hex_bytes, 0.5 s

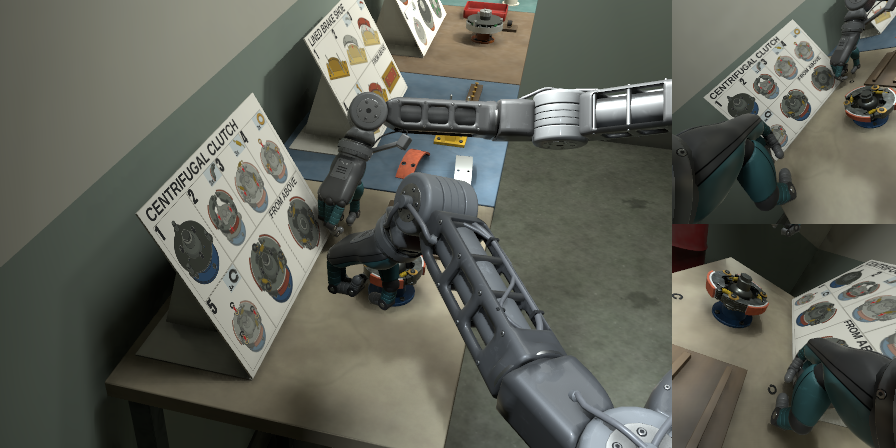R 19 784 1184, 0 100 0, -52 0 -85, 10, tips 18 29 106, 17 65 108, 7 44 74, -10 40 66. L 40 642 796, 0 100 -1, 80 0 -60, 7, tips 17 -31 107, 18 -63 108, 6 -43 74, -10 -40 66. Base. Camera 802, 0 55 84, 100 -1 0

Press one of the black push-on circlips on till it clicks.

85781C906800800800E4D800800800800800800800800800800800800800800800800800800EC0800800800800800800800800800800800800800800800
